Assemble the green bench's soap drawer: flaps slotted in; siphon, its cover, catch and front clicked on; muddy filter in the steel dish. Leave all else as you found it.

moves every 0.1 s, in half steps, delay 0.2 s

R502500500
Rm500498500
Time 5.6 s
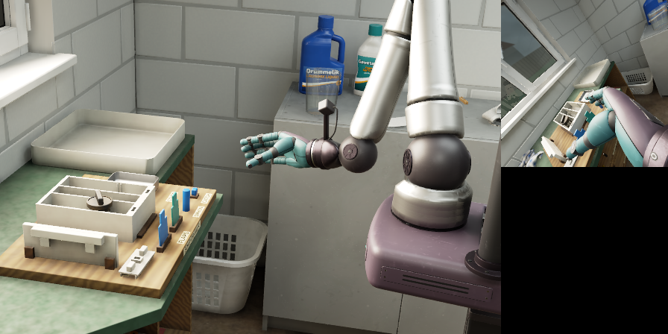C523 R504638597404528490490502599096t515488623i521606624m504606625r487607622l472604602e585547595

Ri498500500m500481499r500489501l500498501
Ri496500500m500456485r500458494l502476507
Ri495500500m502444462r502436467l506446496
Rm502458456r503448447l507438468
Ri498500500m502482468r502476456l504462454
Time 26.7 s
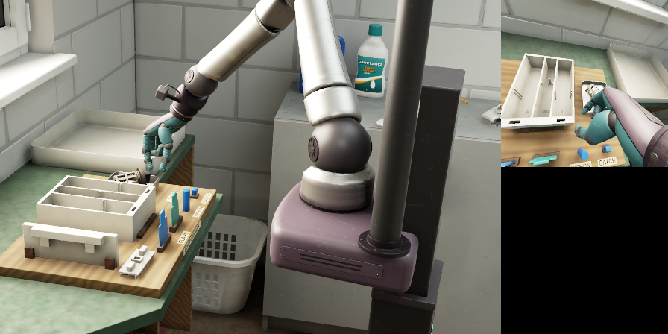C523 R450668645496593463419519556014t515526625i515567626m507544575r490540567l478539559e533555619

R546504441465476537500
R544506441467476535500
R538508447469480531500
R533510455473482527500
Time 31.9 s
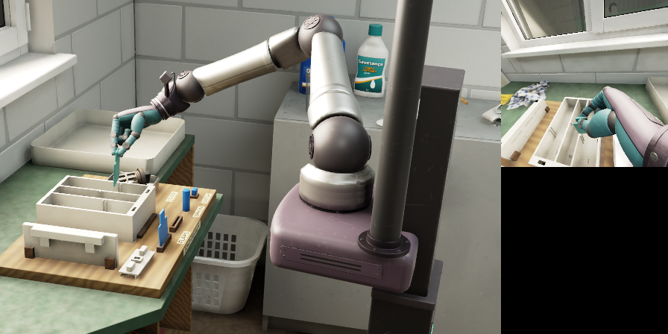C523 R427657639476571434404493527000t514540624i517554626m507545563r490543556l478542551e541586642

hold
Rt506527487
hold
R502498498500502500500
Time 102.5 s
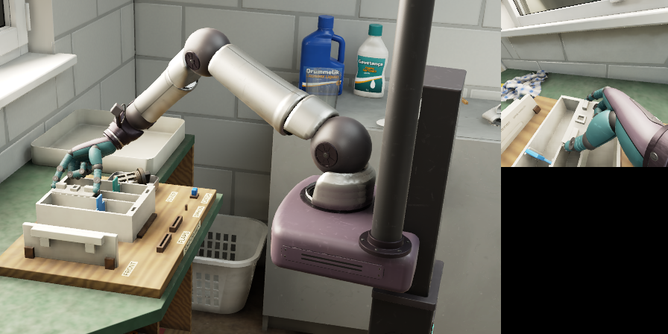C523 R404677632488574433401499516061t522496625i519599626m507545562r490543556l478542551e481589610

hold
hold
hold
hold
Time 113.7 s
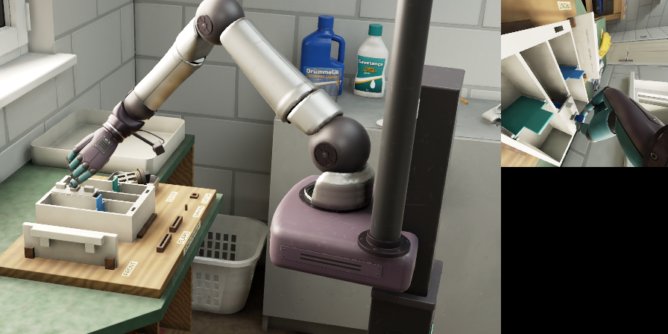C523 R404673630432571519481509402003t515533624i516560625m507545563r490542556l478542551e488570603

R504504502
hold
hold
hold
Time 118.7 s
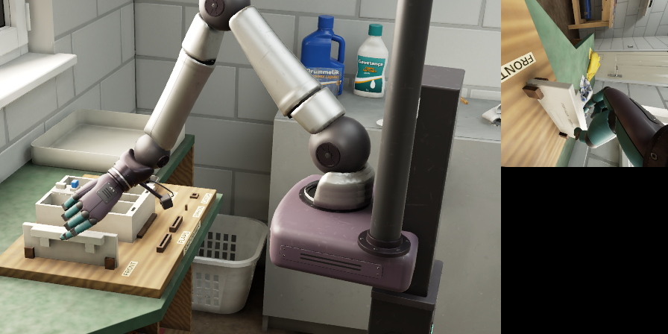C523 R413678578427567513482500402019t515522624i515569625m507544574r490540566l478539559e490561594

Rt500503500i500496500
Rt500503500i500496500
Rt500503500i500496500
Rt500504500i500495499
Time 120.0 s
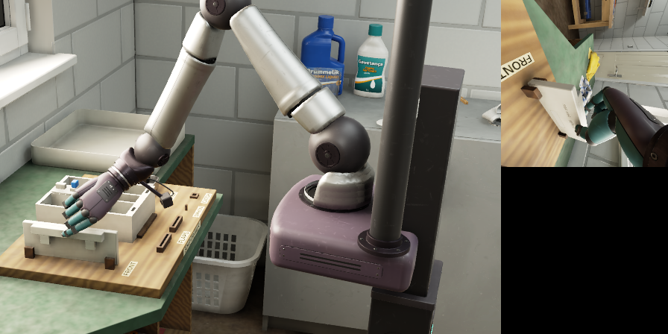C523 R413675578427567513482500402010t515528624i515563625m507544569r490540561l479540555e491559593

R516432510504544514500
R525438519506548514500m500500497l500501498
R533446529506550512500
R539456539508552510500m500501498r500501499l500501498
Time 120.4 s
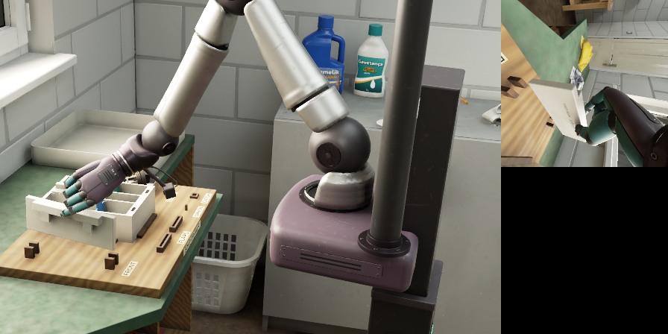C523 R413664579426562527466500406010t515528624i515563625m507544566r490541558l478541553e498551588

R543466545508552508500
R548476551506552508500
R550484553506552506500r499501499
R552490554504554504500
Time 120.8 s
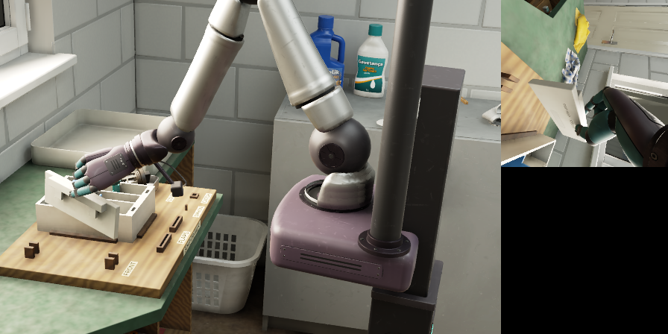C523 R419657584433557548442500418010t516528624i515563625m507545563r490542557l478542551e504544579

R552496554504554502500
R552500554502554500500
R550502557500554498500
R548502557498552498500
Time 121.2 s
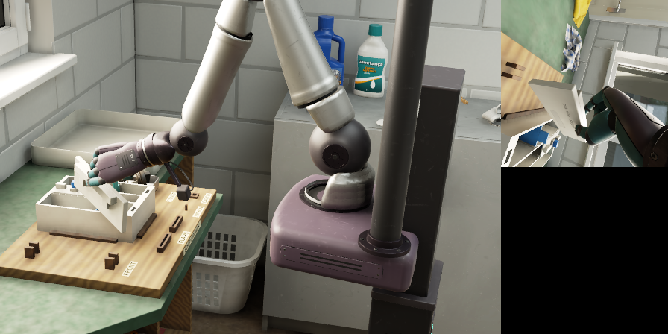C523 R427655594450554568420500440011t516529624i515563625m507545563r490542556l478542550e505542570

R548502557496552498500
R550502557494552496500
R550502557492552496500
R548504557490552496500
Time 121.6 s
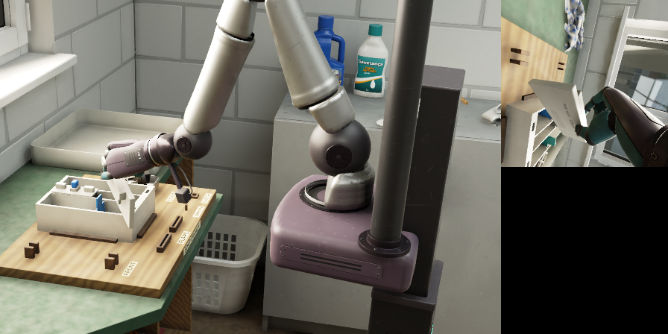C523 R434655602468555577408501461011t516529624i515563625m507545563r489542556l478542550e506542567

R548506555488552496500
R546506555486550498500
R544508553484548498500
R537512547484544500500
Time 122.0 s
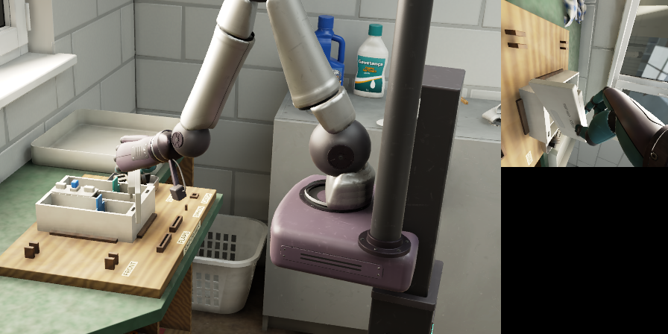C523 R442656611491559580401502488011t516529624i515563625m507545563r489542556l478542550e506541565

R529520539486538500500
R509534528490526500500e464520513
R491548518
R478550511
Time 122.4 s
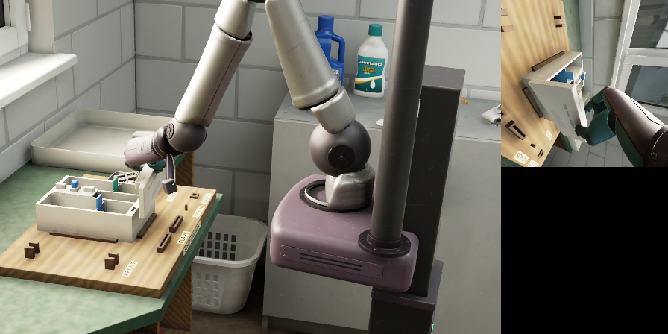C523 R449659618510565575401502512011t516529624i515563625m507545563r489542556l478542550e505542564

R476546507
R484530504
R492516502
hold
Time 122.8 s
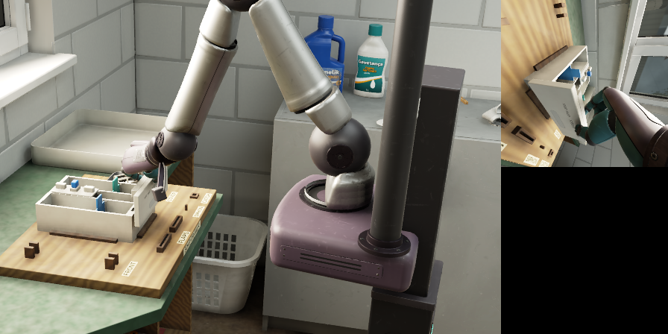C523 R447666620515567573402503518011t516529624i515563625m507545563r489542556l478542550e497546567

hold
R502500500
hold
hold
hold
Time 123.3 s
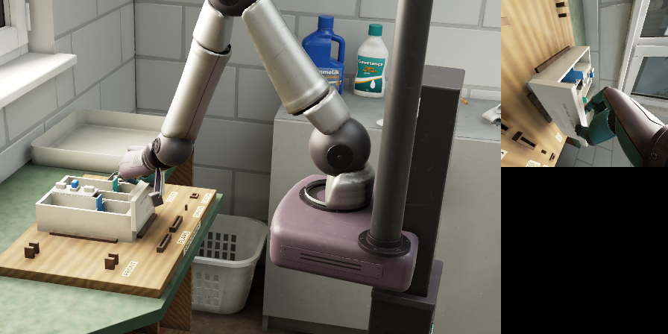C523 R445668621515567573402502518011t516529624i515563625m507545563r489542556l478542550e495548567

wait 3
R502500502
R498502502
R494504504
R492504502500498500500t502531487i506468485r500501500
R492506502
R496506502
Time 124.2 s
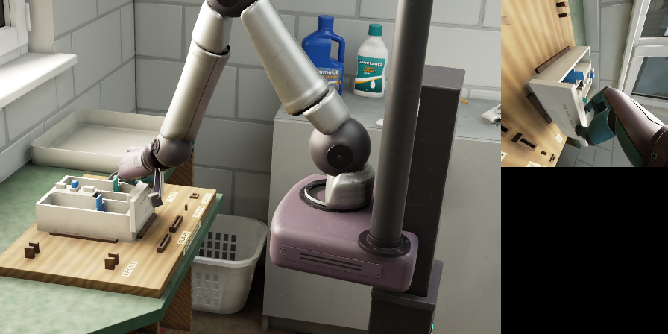C523 R445669621515567573402502518011t515529624i515563625m507545563r490543556l478542550e494549567

R498508502
R500510502
R502512500500500502500
R504512500
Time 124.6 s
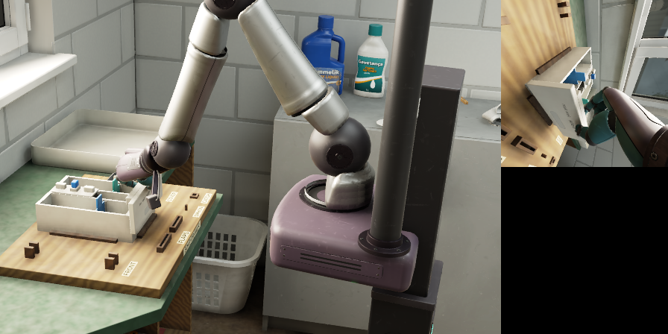C523 R444670621514567573402503517011t515529624i516563625m507545563r490543556l478542550e493550568

R504514500500500504500
R506516500
R504514500
R506512500
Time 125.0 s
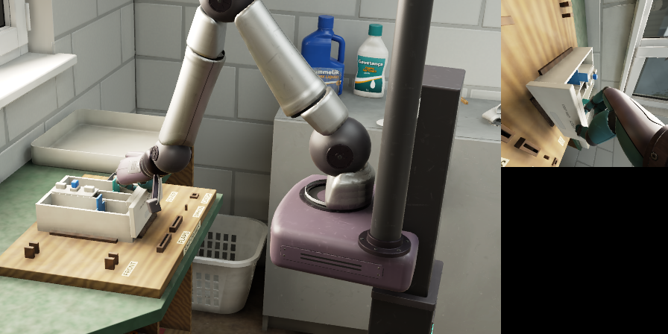C523 R444672621514567573402501517011t514529624i516563625m507545563r490543556l478542550e491551568

R504514500
R504514502
hold
R502506500
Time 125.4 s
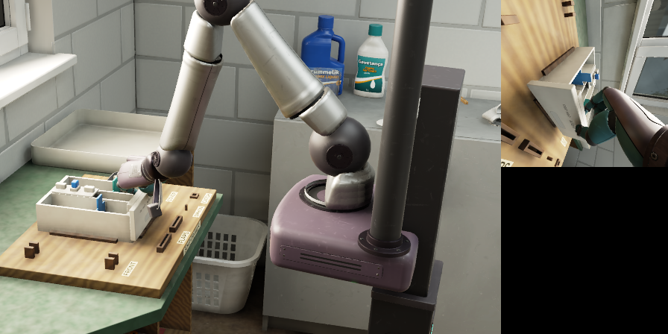C523 R444675621513567573402501517010t515529624i516563625m507545563r490543556l478542550e489553569

R502502500
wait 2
R502504500
R502508500
R502512500
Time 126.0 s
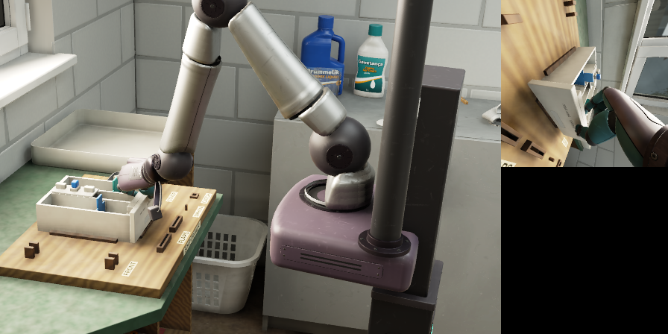C523 R444676621513567573402500517011t515528624i516563625m507545563r490543556l478542550e488554569

R502516500
R502520500
R502522502
R502526502
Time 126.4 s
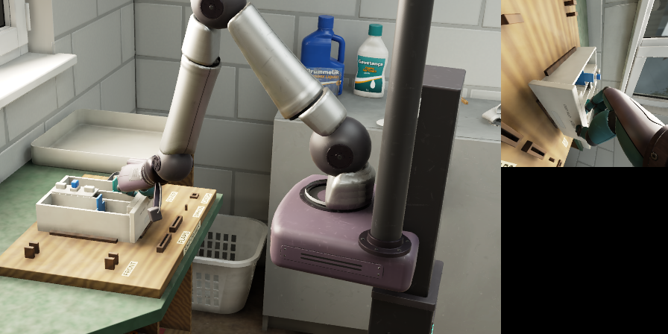C523 R444676621513567573402500518011t513528624i515563625m507545563r490543556l478542550e487555569

R502530502498498498500
R504532502
R504534504
R504534504
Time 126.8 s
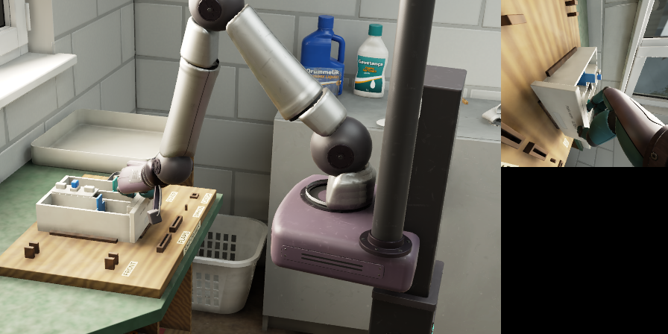C523 R444677621513567574402499518011t510528623i515563625m507545563r490543556l478542550e486556569

R504536504
R500500504498500498500
hold
hold
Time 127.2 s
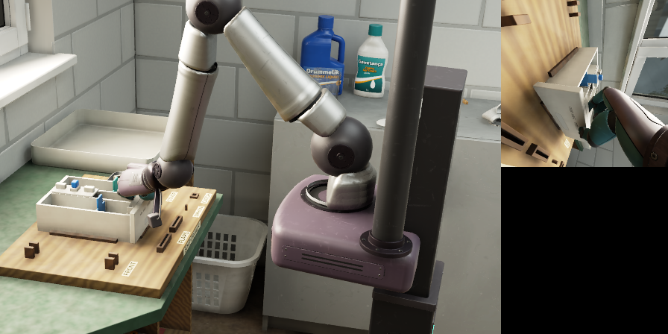C523 R444678620512566574402498518011t507528623i515563625m507545563r490543556l478542550e485557569

R502502504498498498500
hold
hold
R504502504498498498500t505521494i503479492
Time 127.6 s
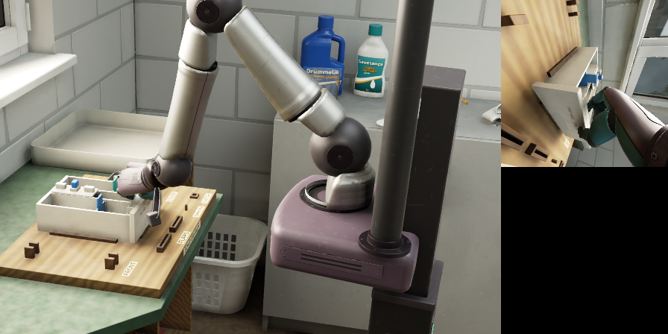C523 R444678621513566574402499518011t509528623i516562625m507545563r490543556l478542550e486556569

R504498504t501505499i500495499
R504486506t500498500i500501500
R504466506t500497500i501503500
R512434502t501494500i501506500m500500501r500499501l500500501
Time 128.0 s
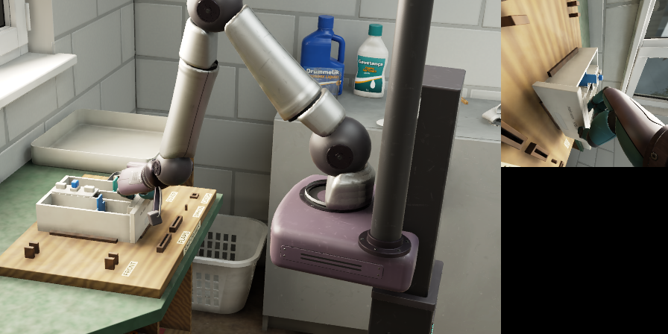C523 R444678620513567573401500517012t509527623i515563625m507545563r490543556l478542550e486556569

R522408491t503488500i500515500m500499505r500498503l500498504
R541400479t504490501i499512500m499499506r501497505l501497504
R557406468t504494501m499500506r500499506l501499504
R567426464t503499501m499500506l501500502
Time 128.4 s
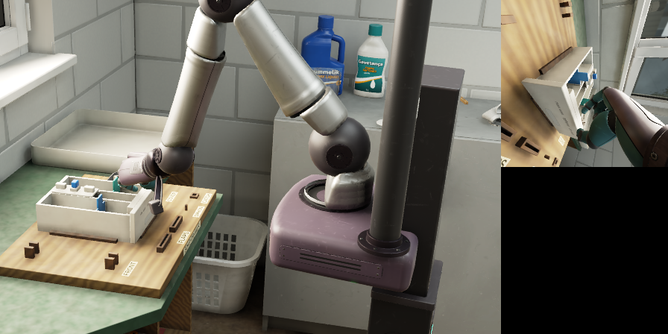C523 R445670621513567573401500517022t510520623i516571625m507545564r490542557l478541552e493550567

R567446464m500499505r500500502l500500502
R557464470r500500502l500500502
R543478479m500500502r500500502
R528488487r500500502l500500502
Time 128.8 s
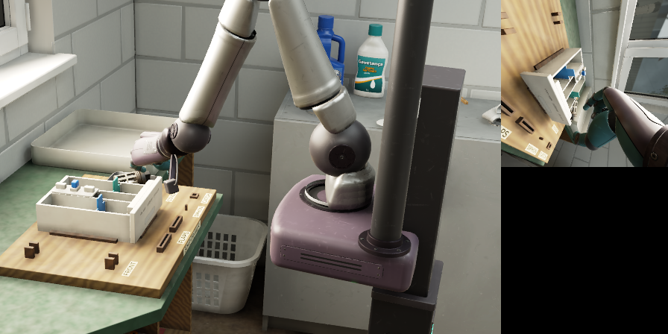C523 R454657616512567573401500517031t514515624i515578625m506544572r490541563l478540556e509540563

Rr500500502
hold
Rl501500501
hold
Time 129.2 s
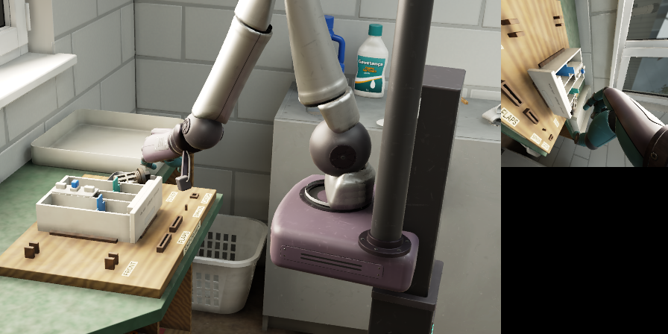C523 R459655613512567573401500517031t515515624i515578625m506544574r490541565l478540558e515537562

hold
hold
hold
hold
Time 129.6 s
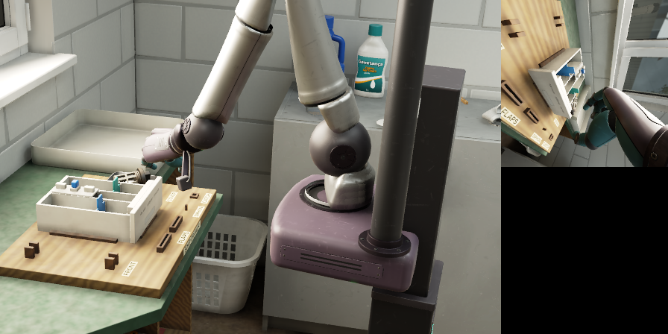C523 R459655613513567573401500517031t515515624i515578625m506544574r490541566l479540559e515537562

hold
hold
hold
hold
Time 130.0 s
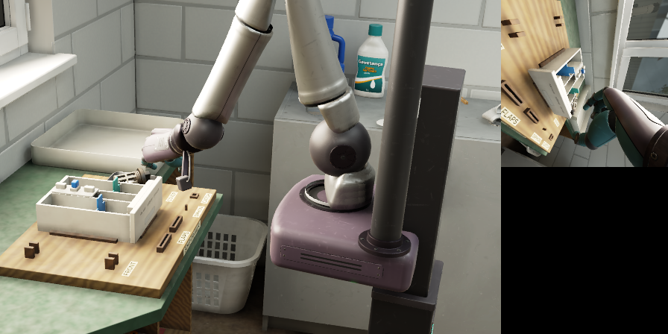C523 R459655613513567573401500517031t515515624i515578625m506544574r490541566l479540559e515537562

done
